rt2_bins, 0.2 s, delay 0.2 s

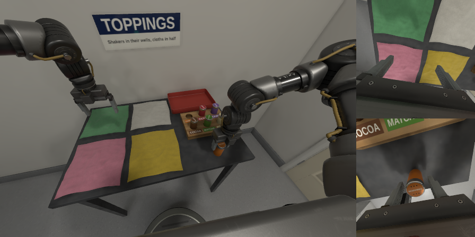R 399 -260 65, -1 1 -100, 7 -100 -1, 62. L 574 267 205, 0 0 -100, 0 -100 0, 110. Base. Head -9 46. Camera 130 -13 568, 69 -10 -72, -15 -99 0

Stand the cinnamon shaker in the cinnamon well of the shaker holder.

0 128 128 127 128 128 128 111 128 128 128 128 128 128 0 128 128 128 128 128
